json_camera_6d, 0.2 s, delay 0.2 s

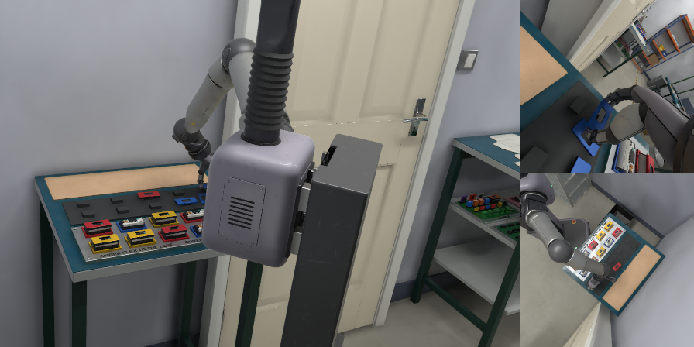R -138 32 1648, -14 90 41, 90 -6 44, 55, tips 13 6 105, 20 74 105, 6 74 105, -9 35 48. Base. Camera 1626, 13 -90 -41
{"arm": {"position": [-0.138, 0.032, 1.648], "rotation": [-0.418, -0.432, 0.799, 0.898, -0.063, 0.435], "gripper": 0.055, "thumb": [0.013, 0.006, 0.105], "index": [0.020, 0.074, 0.105], "middle": [0.006, 0.074, 0.105], "ring": [-0.009, 0.035, 0.048]}, "base": [0.000, 0.000, 0.000]}

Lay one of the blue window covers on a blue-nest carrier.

{"arm": {"position": [-0.100, 0.072, 1.557], "rotation": [-0.491, -0.418, 0.764, 0.861, -0.097, 0.500], "gripper": 0.041, "thumb": [0.013, 0.019, 0.104], "index": [0.019, 0.068, 0.105], "middle": [0.005, 0.068, 0.104], "ring": [-0.009, 0.036, 0.047]}, "base": [0.000, 0.000, 0.000]}
